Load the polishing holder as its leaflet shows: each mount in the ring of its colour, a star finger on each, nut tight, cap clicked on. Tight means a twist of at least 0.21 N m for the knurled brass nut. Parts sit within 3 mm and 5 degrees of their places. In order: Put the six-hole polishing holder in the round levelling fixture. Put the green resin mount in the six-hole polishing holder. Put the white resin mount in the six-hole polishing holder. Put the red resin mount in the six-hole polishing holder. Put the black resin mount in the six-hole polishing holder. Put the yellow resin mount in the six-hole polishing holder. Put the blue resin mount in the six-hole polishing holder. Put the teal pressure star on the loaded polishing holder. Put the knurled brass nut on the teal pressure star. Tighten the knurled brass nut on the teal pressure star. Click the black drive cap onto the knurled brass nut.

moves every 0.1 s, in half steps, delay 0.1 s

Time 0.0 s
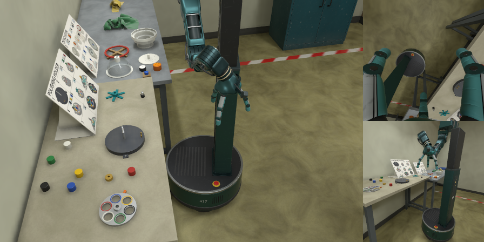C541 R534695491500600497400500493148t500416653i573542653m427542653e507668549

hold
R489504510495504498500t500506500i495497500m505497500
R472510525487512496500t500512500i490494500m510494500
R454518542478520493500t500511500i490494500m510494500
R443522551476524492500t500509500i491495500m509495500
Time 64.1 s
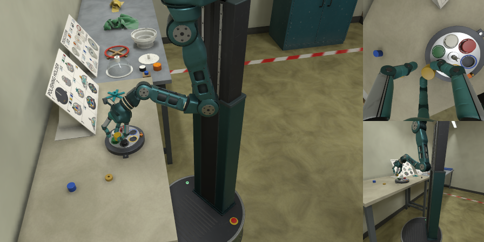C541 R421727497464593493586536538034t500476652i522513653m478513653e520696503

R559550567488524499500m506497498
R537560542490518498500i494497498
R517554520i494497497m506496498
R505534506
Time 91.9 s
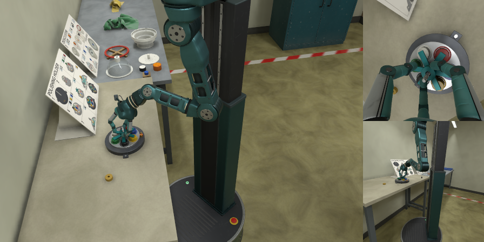C541 R419738510463593492591538518034t500476652i522513653m477513653e518696496

Rt500494500i492495495m508495495
Rt500491500i496497495m505497495
Ri497498496m503498496
Ri497499497m502499497
Ri498499498m501499498
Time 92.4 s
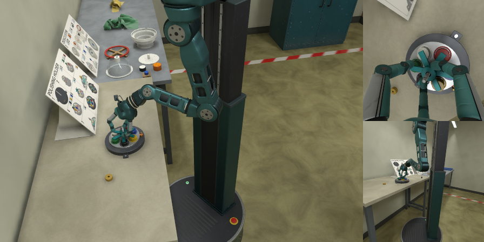C541 R418738510463593492591538518041t500467652i523513651m477513651e518696496

Ri499499499m501500499
R501486502i500500499m500500499
R500462500i501500500m499501500
R498440487503496501500i501501500m498501501
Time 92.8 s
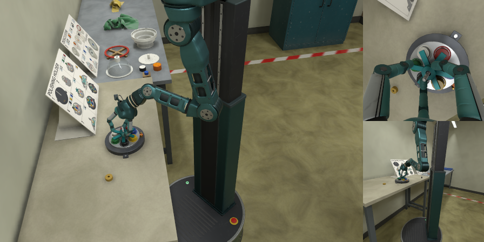C541 R419736510463593492591538518042t500467652i524514650m476514650e518696496

R496428466506490499500i504502502m496502502
R493446438511482499500i504502502m496502502
R490482411512474501500i504502502m497502502
R489520395509468500500
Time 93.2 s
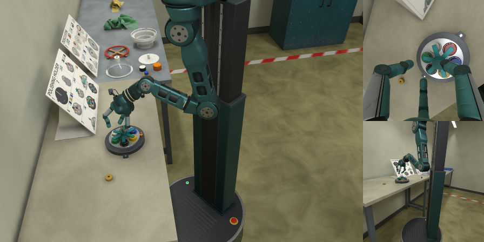C541 R418724502464593494589536528047t500467652i527516651m473516651e517697500

R488538394505464497500
R488548398500464496500
R488550398497462495500
R488550398499464494500
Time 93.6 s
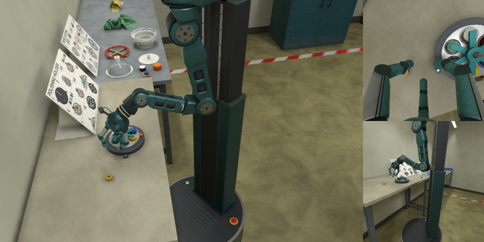C541 R416733477469594488578533553050t500467652i529517652m471517653e511699509

R488544398502464495500
R490536411504470495500
R492524428505476497500
R496514453504484498500
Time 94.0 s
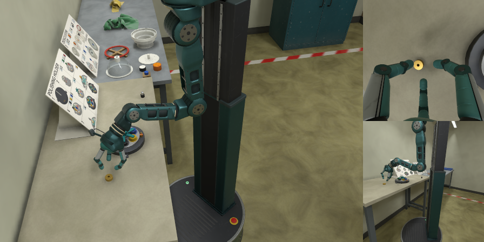C541 R414740461474595485567529568050t500467652i529517652m471517653e502700508

hold
hold
hold
R500500500
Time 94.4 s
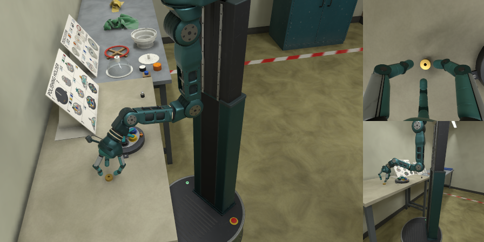C541 R414741457475596485564528572050t500467652i529517652m471517653e498700507

R497506499504500494500t500501500i499500500m502499500
R494516496512500480500t500507498i491495497m510494497
R490528494518500469500t500502500i499499500m502499500
R488536495520500465500t500506499i493496498m508496498
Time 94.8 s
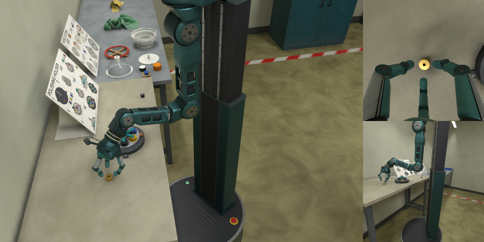C541 R414745456487599492567515573039t500471651i524514651m477513651e491700503

R491536496517500471500t500513496i485491494m515491493
R496530497508500485500t500499501i502501501m497502501
R500520500
R504510503502500499500i511506505m488507505
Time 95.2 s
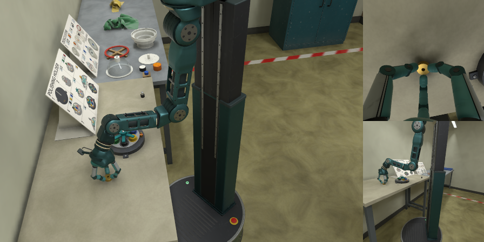C541 R413750456500600499568501574026t500476651i517510648m483510649e483700499

Ri507504503
Ri502501501m498501500
hold
R500500500
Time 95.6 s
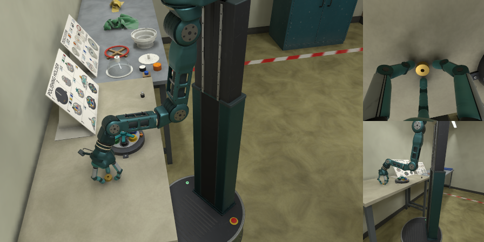C541 R413751456500600500568500574045t500470653i527515653m473516653e483700499

Rt500503500i497498500m503498500
Rt500506500i495497500m504498500
Ri495497500
Rt500506500i495497500m504498500
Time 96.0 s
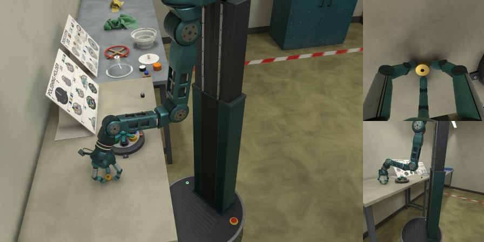C541 R413751456500600500568500574038t500474653i524514653m476514652e483700499

Rt500500499i496497500m504498500
R500500500t500499500m504498500
Rt500505498i494497497m504498498
Rt500511496i488493494m510494495
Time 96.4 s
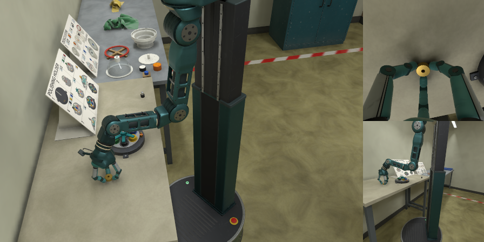C541 R413751456500600500568500574031t500475652i520511653m480512652e483700499

R500496500t500512496i488493494m510494495
R500482509498500501500t500512495i487492493m512493494
R503466523497500504500t500513495i485491492m514492493
R512460554494500514500i484491492
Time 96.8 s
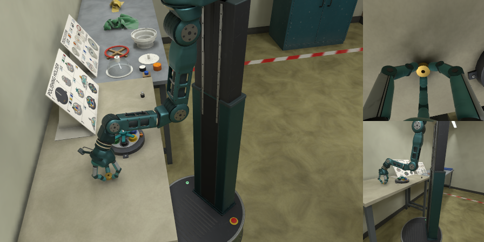C541 R413748458499600499568501574027t500478652i518511652m481511651e484700500

R518460583490502525500t500513494i484491491m515492492
R522460601490504532500t500515493i482490490m517491491
R521458604491504531500t500516493i481489489m518490490
R518456601499502521500i480489489m519490490
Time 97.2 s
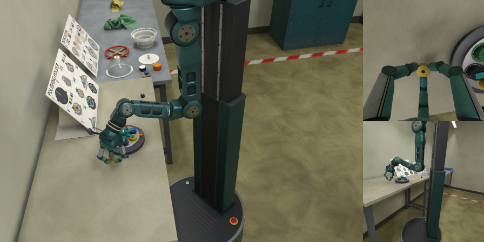C541 R416741474482598493567518572026t500478652i518510652m481511651e498700506

R513452596506502508500i480489489m518490490
R511450596510502488500i480489489
R511450596511504472500i481490490
R509450597509504464500
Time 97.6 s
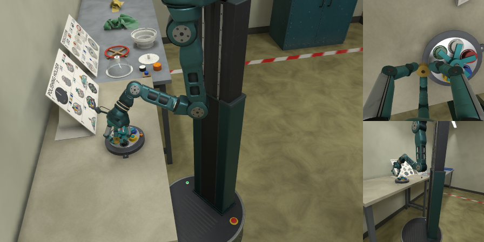C541 R419729496483598497568515571026t500479652i518510652m481511651e502700504

R511458591507502465500i481490490m517491491
R508480568503502476500
R507506539503502487500
R504514516502500495500t500515493i481491490m517491491
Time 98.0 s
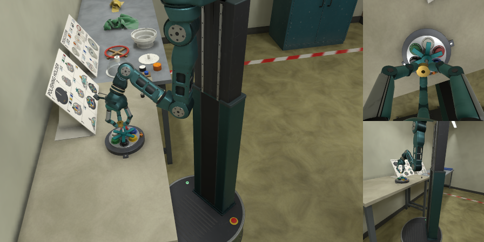C541 R421725510499600499571501571026t500479652i518510652m481511651e489700506

Ri481491490m517491491
Ri481491490m517491491
Ri481491490m518491491
Ri481491490m518491491
